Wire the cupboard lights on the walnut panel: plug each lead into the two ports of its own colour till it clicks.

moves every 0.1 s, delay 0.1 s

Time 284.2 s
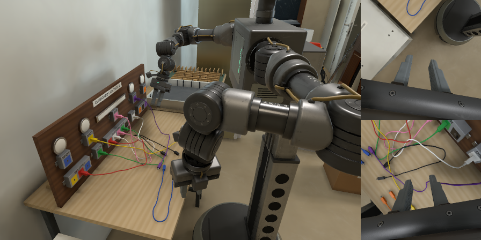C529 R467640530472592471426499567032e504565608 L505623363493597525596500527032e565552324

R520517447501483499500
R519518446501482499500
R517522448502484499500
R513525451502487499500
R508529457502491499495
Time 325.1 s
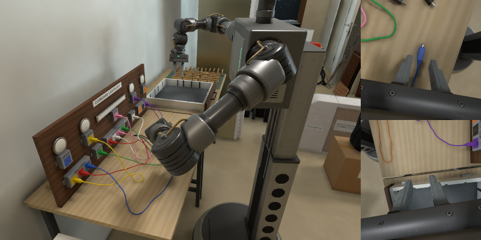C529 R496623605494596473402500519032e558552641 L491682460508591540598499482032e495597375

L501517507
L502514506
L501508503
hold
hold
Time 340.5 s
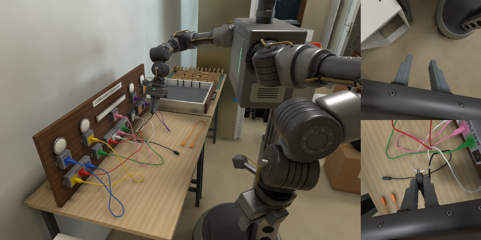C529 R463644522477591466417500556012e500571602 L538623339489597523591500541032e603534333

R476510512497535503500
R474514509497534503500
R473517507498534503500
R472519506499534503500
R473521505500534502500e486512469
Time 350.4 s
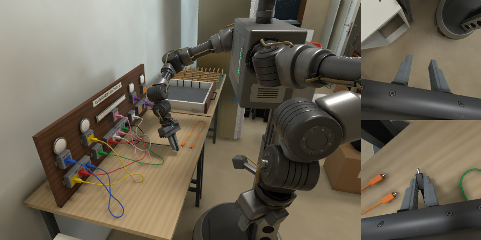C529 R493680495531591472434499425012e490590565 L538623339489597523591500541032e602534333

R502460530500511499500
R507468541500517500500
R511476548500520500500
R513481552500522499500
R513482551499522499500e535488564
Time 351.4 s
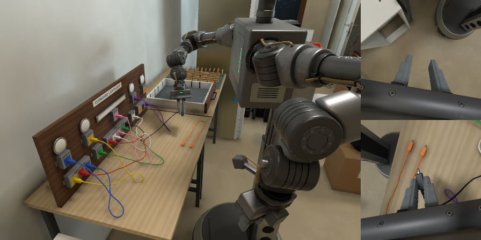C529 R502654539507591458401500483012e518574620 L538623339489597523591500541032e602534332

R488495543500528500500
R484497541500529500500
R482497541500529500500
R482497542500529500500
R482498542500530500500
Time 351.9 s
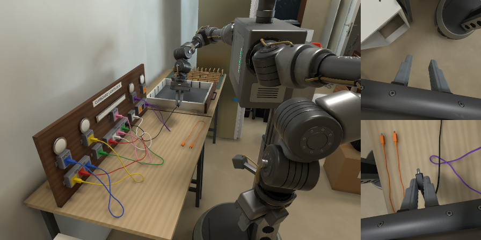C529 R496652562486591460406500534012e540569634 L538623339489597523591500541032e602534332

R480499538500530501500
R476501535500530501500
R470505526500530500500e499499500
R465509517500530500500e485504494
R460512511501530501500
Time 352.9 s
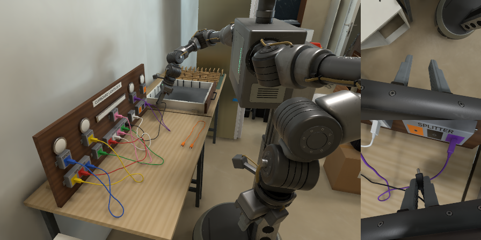C529 R464660584457590493485500599012e536573632 L538623339489597523591500541032e603534333

R471518507500528500500e469512476
R472519507500522500500
R478516506500515500500
R485512504501509500500
R492506502
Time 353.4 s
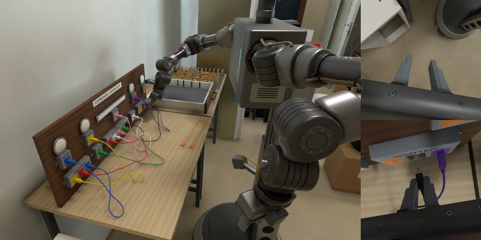C529 R451669587458590511525500597012e521579621 L538623339489597523591500541032e602534333

R497502500500501501500
hold
hold
hold
R498499501
R495499502
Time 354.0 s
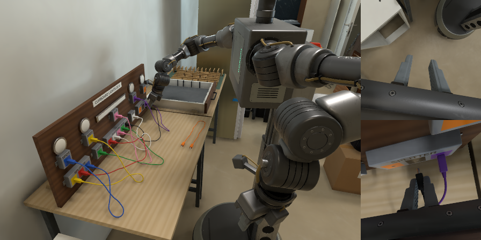C529 R450670587458590512527500596012e520581619 L538623339489597523591500541032e602534332

R491499502
R489499503
R488499503
R489500503
R488499504
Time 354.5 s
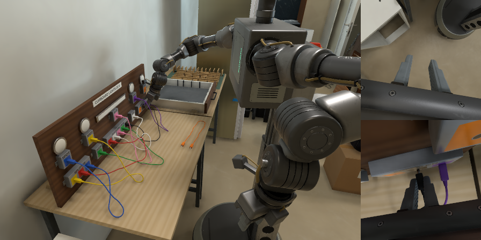C529 R446670589458590512527500596012e518581618 L538623339489597523591500541032e602534332

R486499504
R487500504
R489500504501501503500
hold
hold
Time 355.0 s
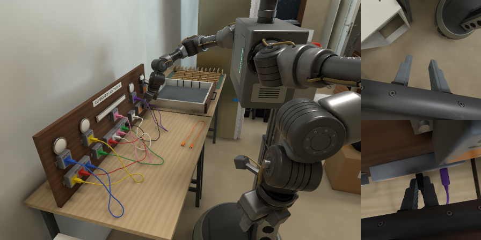C529 R444670589460591511527500596012e516581616 L539623339489597523591501541032e602534332

R494500503
R497500502
R500500501
R501500500
hold
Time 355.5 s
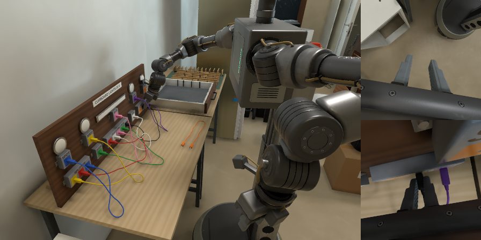C529 R444670589458590512527500596012e517581617 L538623339489597523591500541032e602534332

R501499500
hold
hold
R501499500500500500520
hold
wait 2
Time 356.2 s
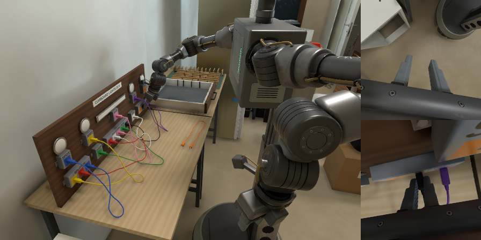C529 R444670589458590512527500596012e518581617 L538623339489597523591500541032e602534333

hold
hold
R503498499500499500500
R509492498500497499500
R517484496500493499500e509487513
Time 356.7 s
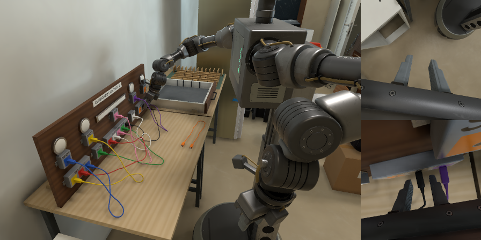C529 R445669589458590512527500596032e518581618 L538623339489597523591500541032e602534332

R527477493499488499500e515482518
R534475491499481499500
R535477489500475500500
R535481488500469500500
R534484487500467501500
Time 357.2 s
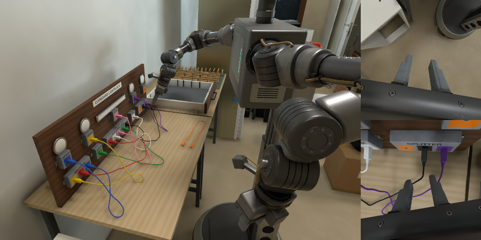C529 R460658584457590499496499600032e528573627 L538623339489597523591500541032e602534333

R533486486499467501500
R534488483499467501500
R534491477498469502500
R535496468498472502500
R536501460497475503500
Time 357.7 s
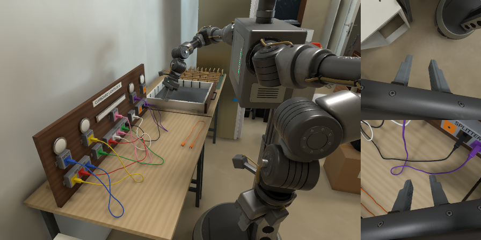C529 R477652574462589474443499582032e542569635 L538623339489597523591500541032e602534333

R536505455497478503500e499505499
R535506454496479502500e495509496
R535506453496479502500e492513494
R534508453496480502500e489517491
R532512453496482502500
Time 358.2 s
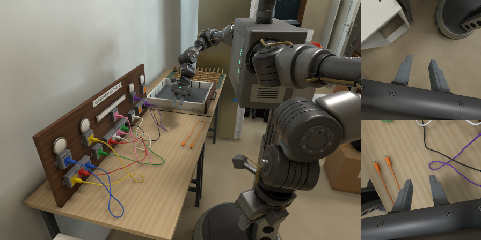C529 R495654551472585456416500554032e542573635 L538623339489597523591500541032e603534333

R525517454497486501500
R518525456497491501500
R511530460
R506532464498499500500
R504529470
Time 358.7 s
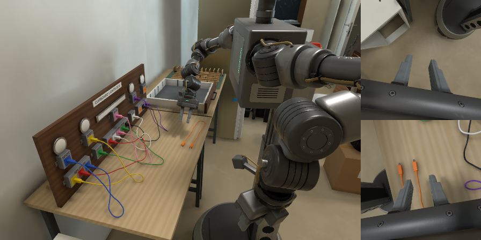C529 R504666528479582448407500538032e533587625 L538623339489597523591500541032e603534333

R503522477
R502513486
R501505494
R500501499500500501500
hold
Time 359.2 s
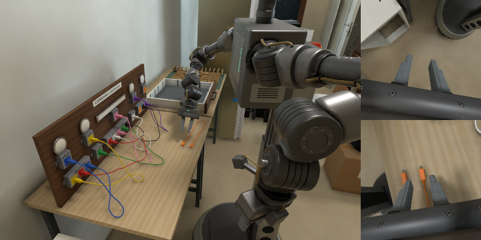C529 R505674519479582447407500538032e530598617 L538623339489597523591500541032e602534333

hold
R499505498499500500500e499501498
R497512496498500500500e499505496
R496519493
R496523492499500500500
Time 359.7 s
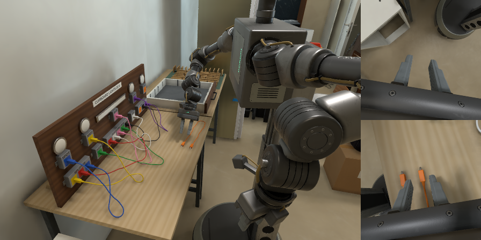C529 R504677518478581446407500537032e529599617 L538623339489597523591500541032e602534333

R497523491499500501500
R497520492
R498517493
R498513494
R498508497
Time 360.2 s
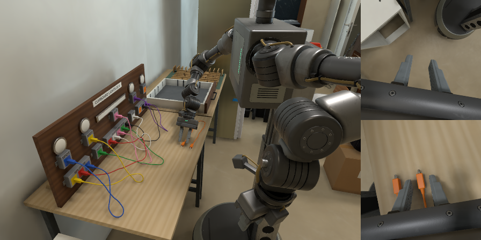C529 R503687514478580445407500537032e530607611 L538623339489597523591500541032e603534333

R499503499
hold
R501500500500500500468
hold
hold
hold
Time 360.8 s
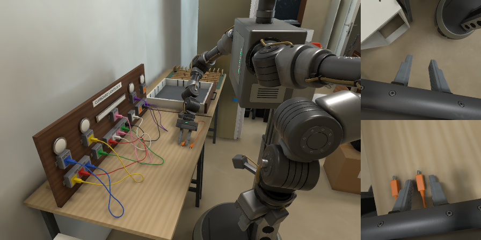C529 R503689514477580445407500538023e530608610 L538623339489597523591500541032e603534333

hold
R500500501
hold
hold
hold
R500491501
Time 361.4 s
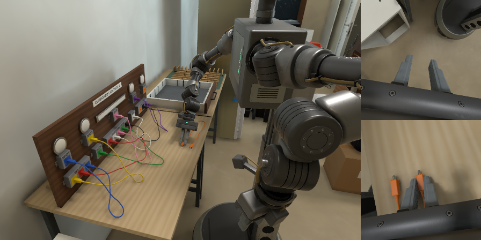C529 R503689514477580445407500538012e530608610 L538623339489597523591500541032e603534333

R501481503
R501468507
R502459512
R500454521500501499500e499465523
R497454531500502499500e504459528
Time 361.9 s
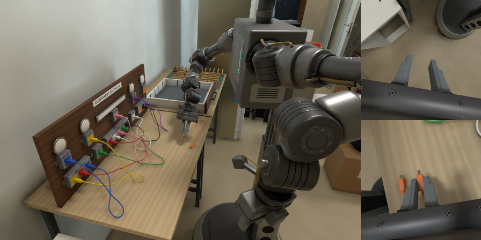C529 R503675517477580445407500538012e530601615 L538623339489597523591500541032e603534333

R492459543501503499500e513456532
R489464552502504499500e522455534
R487466558502505499500e530455533
R486469559502507499500e534459529
R481475557501511499500e535468523
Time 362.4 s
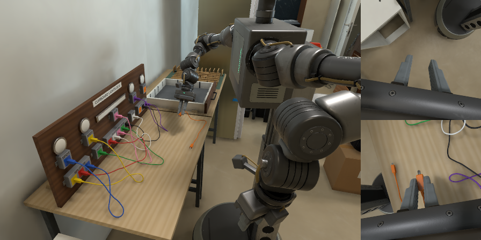C529 R499655542475582449410500544012e538579631 L538623339489597523591500541032e602534333

R475484553500515500500e531476517
R469494549499519501500
R464501545498522502500
R464507542498523502500
R465511540498523502500
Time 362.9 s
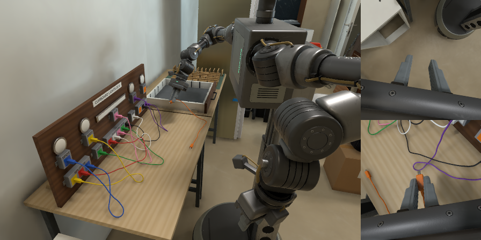C529 R485650568459581457428501570012e553568639 L538623339489597523591500541032e603534333

R468522538499524502500
R471530532500524502500
R474527522500527501500
R473517514500532501500
R473509508501535500500e473515487
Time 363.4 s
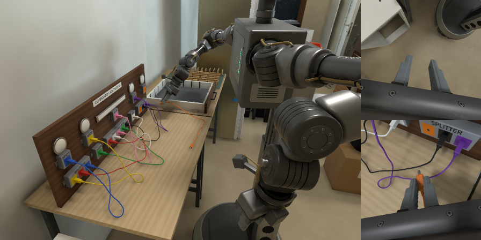C529 R470661585443579478465501594012e552573638 L538623339489597523591500541032e603534333

R473507504501535500500e466515483
R471508500501533500500
R469510494500529500500
R468511484500521500500
R470511477501512500500
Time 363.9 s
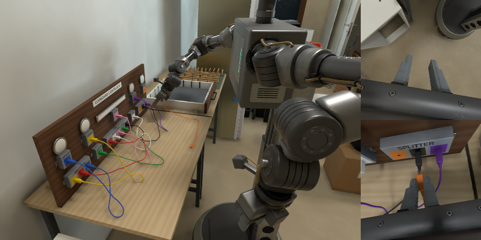C529 R455666586440579512521501598012e535582628 L538623339489597523591500541032e603534333

R477510477
R484507482
R493504490
R498501496
hold
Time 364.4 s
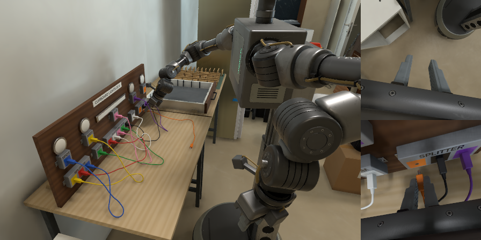C529 R446669577441579517528500596012e522589617 L538623339489597523591500541032e602534333

hold
hold
R497500500499500500500
R495500500
R492500501e494496497
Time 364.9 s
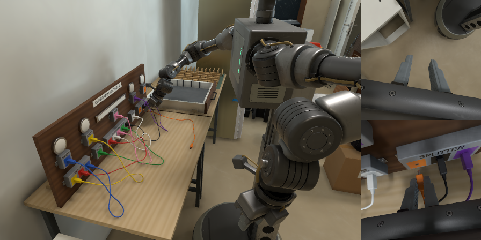C529 R445670577441579516528500596012e522589617 L538623339489597523591500541032e602534332

R490500503e493496496
R488499503
R488500503
R486499504
R482499505
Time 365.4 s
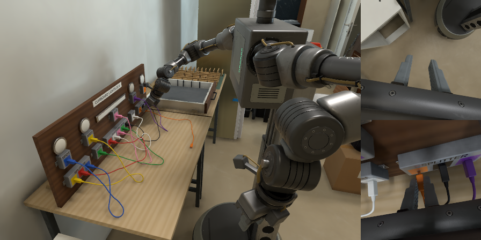C529 R442669578442580516527500596012e519588615 L539623339489597523591501541032e602534332

hold
R487500504
hold
hold
R493501502
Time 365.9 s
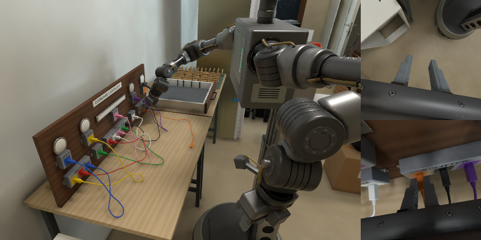C529 R440669579443580516527500596012e518588615 L539623339489597523591501541032e602534333

R497501501
R499501500
R501500500
R501500499
R501500499
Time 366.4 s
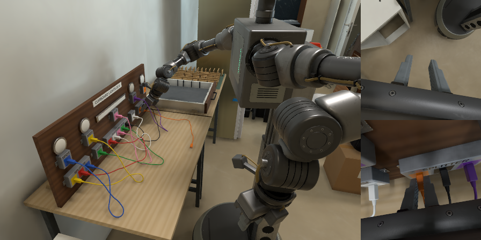C529 R440669579442580516527501596012e519589615 L538623339489597523591500541032e602534333

hold
hold
R501500499500500500520
hold
hold
R501500500
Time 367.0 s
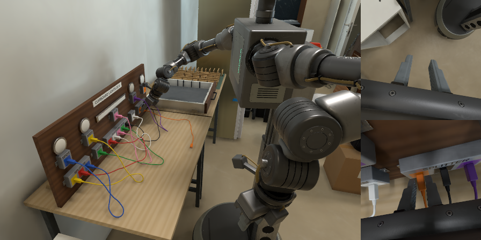C529 R441669578441579516527501596026e519589615 L538623339489597523591500541032e603534333

hold
hold
R504498500
R511494499500498499500
R520489498500495498500
R530483497500490498500
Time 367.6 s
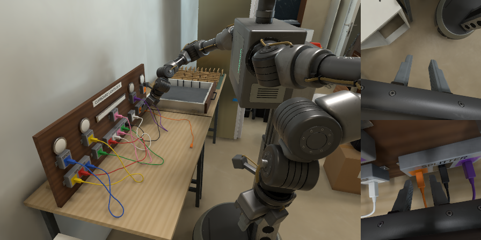C529 R443669578442580516527500596032e520588616 L538623339489597523591500541032e603534333

R537480497499483497500e524480526
R538481497499476496500e529477529
R536484497500470496500e531477527
R533486496500468496500
R532486495501467496500
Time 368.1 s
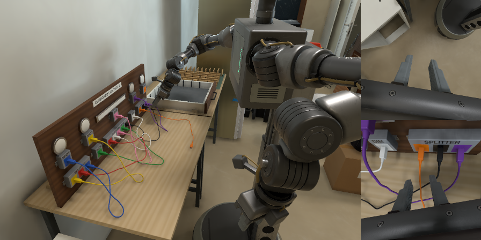C529 R460660576444583497494500600032e533579629 L538623339489597523591500541032e603535333

R531487493501467496500
R533490488501468496500
R535493479502471496500
R536497470502473497500
R536501463502475497500
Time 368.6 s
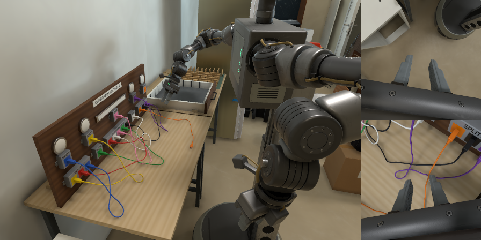C529 R477654570459587471442500581032e543572635 L538623339489597523591500541032e603535333

R536503460502477498500
R536503459502478498500e481506490
R537503459502477498500e477506487
R536502459502477498500
R535506458502479499500
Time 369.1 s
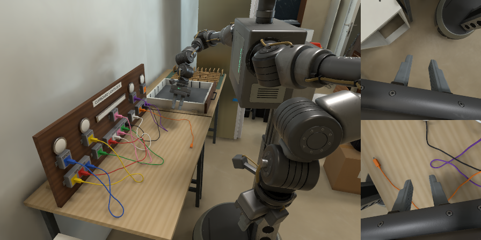C529 R495655550477589461414500550032e535574631 L538623339489597523591500541032e603534333

R532512459502483499500
R528518461501487499500
R522524462499491500500
R518529465499495500500
R516531468499498500500
